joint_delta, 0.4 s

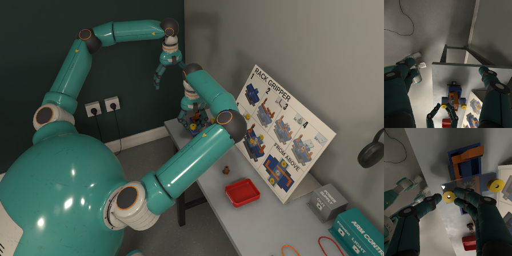R joints 146 46 -93 89 115 -85 102, 519 -13 87, -1 0 -100, 86 -51 -1, 23, tips 0 -21 145, 12 19 146, -12 19 146. L joints 152 63 -104 75 -61 93 22, 599 196 152, 0 0 -100, 95 -32 0, 123, tips 0 71 146, 12 -70 146, -12 -70 146. Torso joints 271. Base. Camera -137 -699 946, 51 53 -68, 72 -69 0

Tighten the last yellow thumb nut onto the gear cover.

R466501555501467463006499t500501500i500499500m500500500 L502500501500500502500499t500500500i500500500m500500500 T498 B500500500
